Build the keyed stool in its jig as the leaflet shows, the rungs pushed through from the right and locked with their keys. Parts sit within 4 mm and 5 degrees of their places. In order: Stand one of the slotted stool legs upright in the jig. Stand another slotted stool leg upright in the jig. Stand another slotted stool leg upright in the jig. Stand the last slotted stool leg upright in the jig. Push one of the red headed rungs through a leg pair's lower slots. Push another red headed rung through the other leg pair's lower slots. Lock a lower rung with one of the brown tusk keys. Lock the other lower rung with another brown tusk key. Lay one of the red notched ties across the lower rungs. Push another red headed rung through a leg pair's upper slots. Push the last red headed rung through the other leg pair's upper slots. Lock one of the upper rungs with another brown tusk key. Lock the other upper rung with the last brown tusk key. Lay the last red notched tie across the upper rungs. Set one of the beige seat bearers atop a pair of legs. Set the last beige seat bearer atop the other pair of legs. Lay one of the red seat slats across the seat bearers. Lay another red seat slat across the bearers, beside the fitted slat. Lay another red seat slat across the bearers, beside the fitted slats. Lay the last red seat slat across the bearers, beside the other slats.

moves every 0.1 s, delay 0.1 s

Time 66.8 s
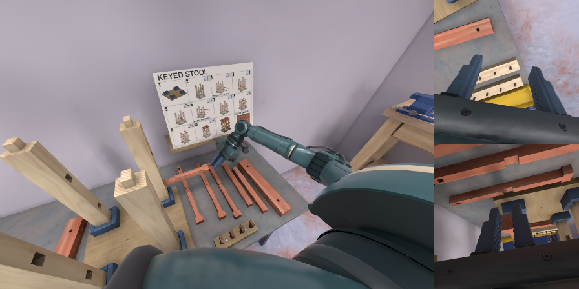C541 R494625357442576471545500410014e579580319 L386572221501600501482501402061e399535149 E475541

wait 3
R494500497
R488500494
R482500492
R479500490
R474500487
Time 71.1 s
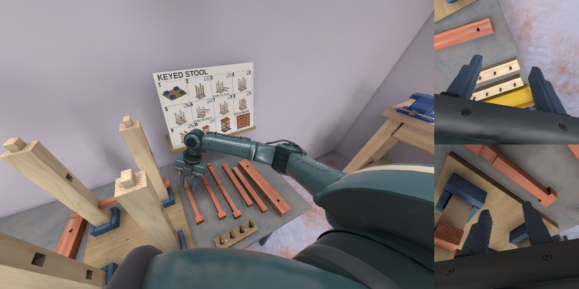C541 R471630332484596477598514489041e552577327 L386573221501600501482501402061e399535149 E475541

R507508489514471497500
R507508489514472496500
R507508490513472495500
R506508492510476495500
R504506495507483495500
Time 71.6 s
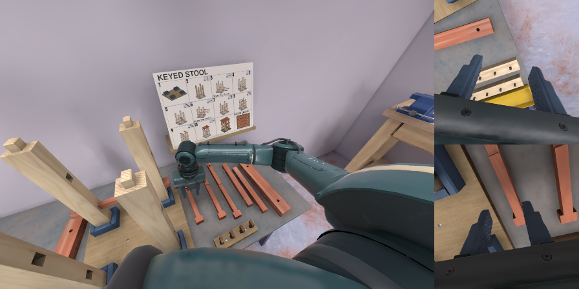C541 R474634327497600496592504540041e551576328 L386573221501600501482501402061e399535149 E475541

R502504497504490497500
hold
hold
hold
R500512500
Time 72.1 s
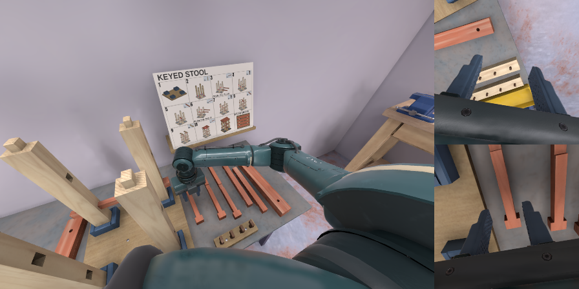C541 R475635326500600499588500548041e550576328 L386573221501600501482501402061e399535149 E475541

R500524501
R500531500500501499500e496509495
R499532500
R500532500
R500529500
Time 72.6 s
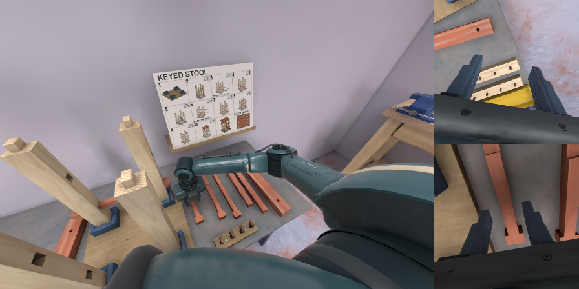C541 R474650326501600499588499547041e548581325 L386573221501600501482501402061e399535149 E475541

R500522500
R500515500
hold
R500502500
hold
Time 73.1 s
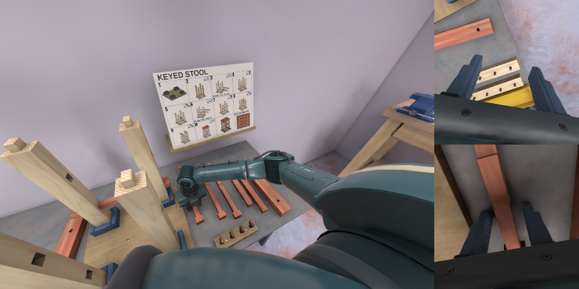C541 R474657326501600499588500547041e547584323 L386573221501600501482501402061e399535149 E475541

R500500500500500500460
hold
hold
hold
hold
hold
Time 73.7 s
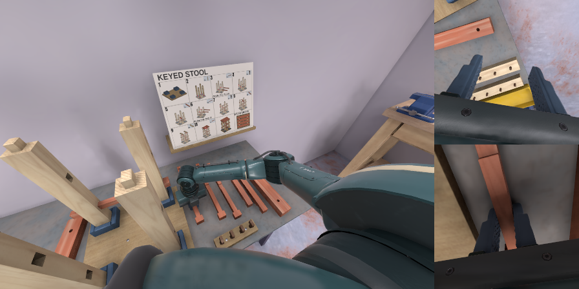C541 R474657326501600499588500547018e547584323 L386573221501600501482501402061e399535149 E475541

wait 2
R500488501
R501476500500499500500
R509471499499493500500
R521474495499486498500
R536475494498480497500e530481509
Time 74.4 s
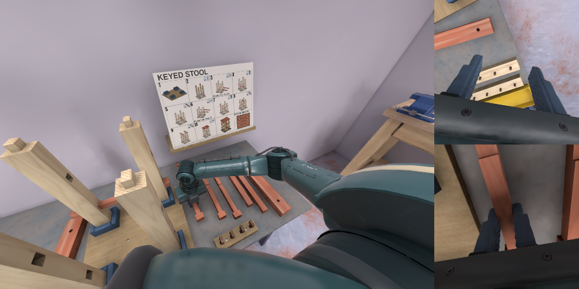C541 R477648326501600498585500553018e552580326 L386573221501600501482501402061e399535149 E475541

R546476493497477496500e539478508
R553477494496475496500
R554480494496474497500
R554481496496474498500
R550484497497474498500
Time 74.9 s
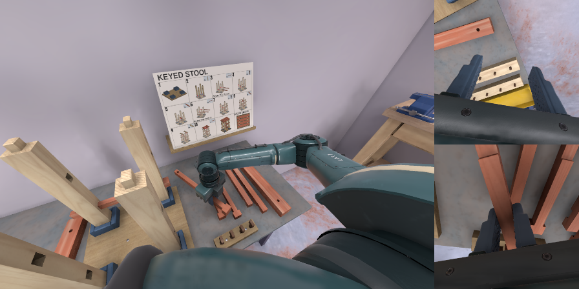C541 R502636323508600496555499584018e574569327 L386573221501600501482501402061e399535149 E475541

R546486498497474499500
R540488498498474501500
R535489498498474502500
R529490498499474503500
R523491497500475504500
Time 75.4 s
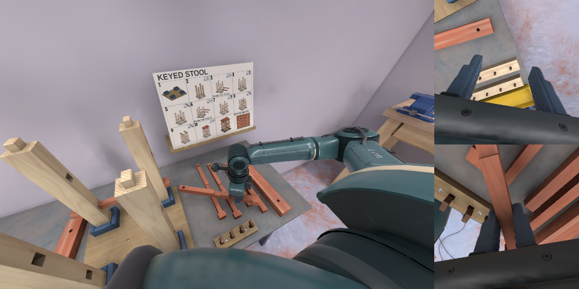C541 R523629322509600496511503599018e594559321 L386573221501600501482501402061e399535149 E475541

R517492496500474505500
R509492493501474505500
R502493492501476504500
R495495491501479503500
R490497492501484502500
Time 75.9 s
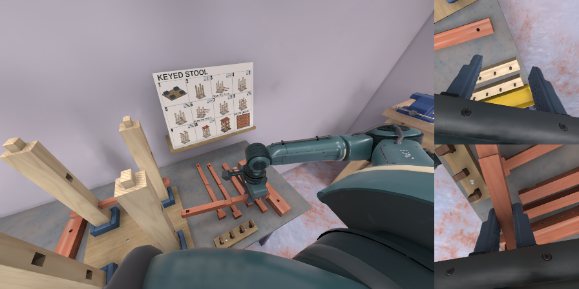C541 R529625319502600499466501594018e601555316 L386573221501600501482501402061e399535149 E475541

R492498494501491501500
R497499498500497501500
hold
hold
R496500498e494499504
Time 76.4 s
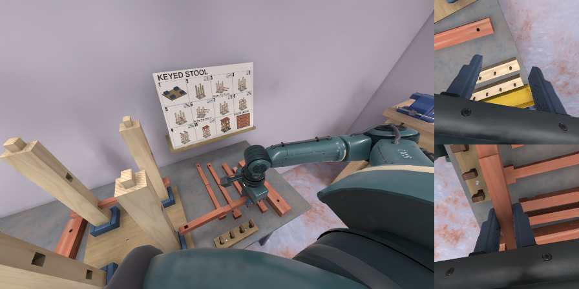C541 R527625317500600500455500589018e600556317 L386573221501600501482501402061e399535149 E475541

R492500496500501499500
R490500496
R489500495
R486500493
R482499491
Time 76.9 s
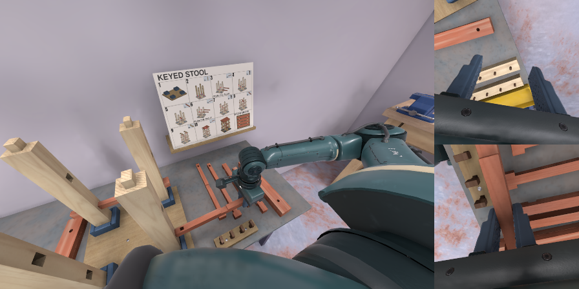C541 R522625315501600500456500590018e595557320 L386573221501600501482501402061e399535149 E475541

R475500489
R471500487
R470500485
R470500485
R469500486
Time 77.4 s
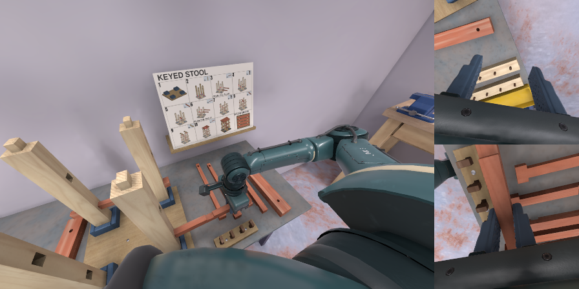C541 R509625309501600500456500590018e579564327 L386573221501600501482501402061e399535149 E475541

R469500486
R470500486e464508508
R470500486e463507506
R470500485e464507504
R470500486
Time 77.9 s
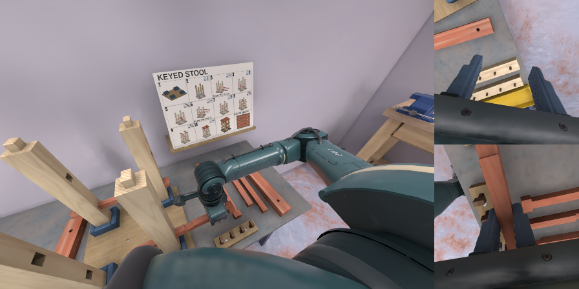C541 R493625301501600500456500590018e560569330 L386573221501600501482501402061e399535149 E475541

R472500487
R476500489
R486500493
R495500497
hold
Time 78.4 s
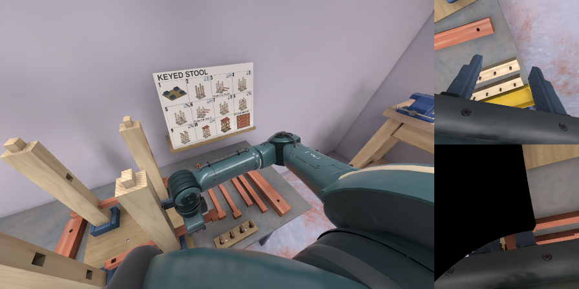C541 R482625296501600500456500590018e549571330 L386573221501600501482501402061e399535149 E475541

hold
R500499500500500500530
hold
hold
hold
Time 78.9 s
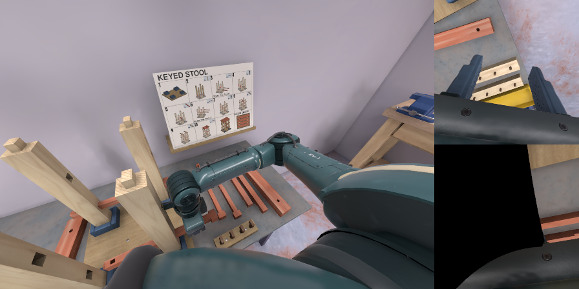C541 R482625295501600500456500590041e549571330 L386573221501600501482501402061e399535149 E475541

hold
hold
R502501501500500501500
R509501505498500504500
R517500509496500509500
R526500513494500513500
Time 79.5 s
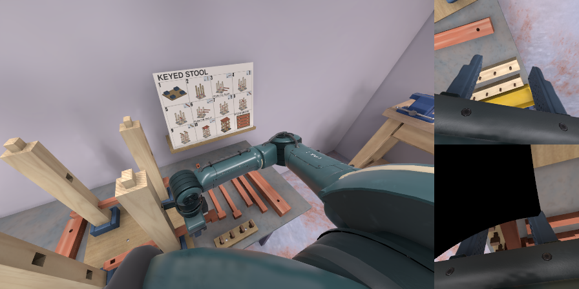C541 R485625297497600498456500590048e557571330 L386573221501600501482501402061e399535149 E475541

R533500515492500516500
R535499516492500518500
R534498516492499518500
R528498513494500514500
R521499511495500510500
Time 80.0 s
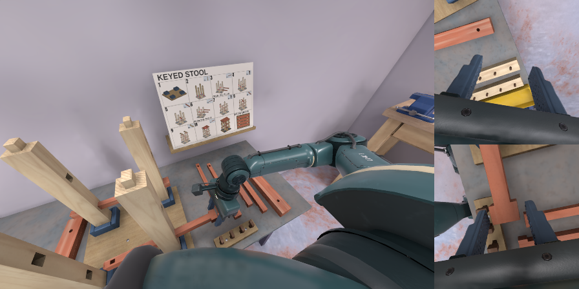C541 R501625305469594485455500589048e594563319 L386573221501600501482501402061e399535149 E475541

R511500505497500506500
R503500502499500502500
hold
R500500500500500499466
hold
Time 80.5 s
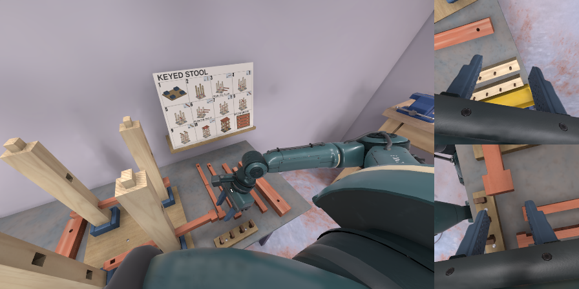C541 R505625307462591481455500589048e599561316 L386573221501600501482501402061e399535149 E475541

R500500500500500500500
hold
hold
hold
hold
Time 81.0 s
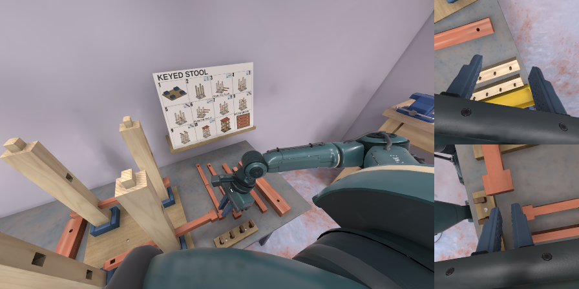C541 R505625307463591481455500589014e599561316 L386573221501600501482501402061e399535149 E475541

hold
R494500497
R488500495
R482500492
R479500491
R479500490
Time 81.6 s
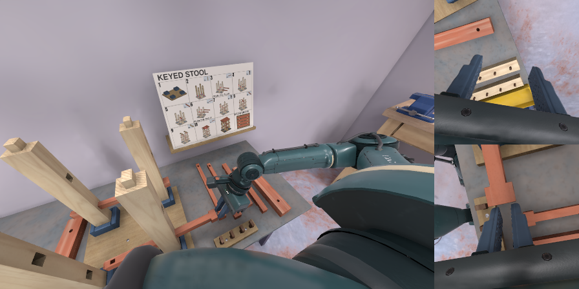C541 R499625304463591481455500589014e593565319 L386573221501600501482501402061e399535149 E475541

R480500490
R480500490
R478500489e476508510
R475500489
R473500488
